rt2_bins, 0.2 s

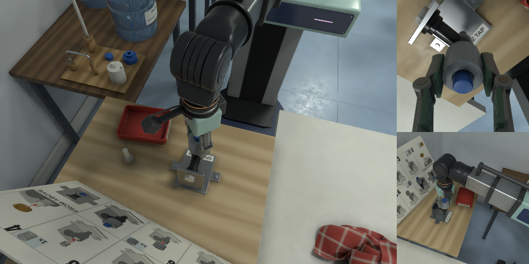R 638 -104 117, 0 0 -100, -73 -68 0, 40. Camera 922 -32 617, -52 -13 -84, -28 96 2

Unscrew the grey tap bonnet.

0 128 128 128 128 128 128 113
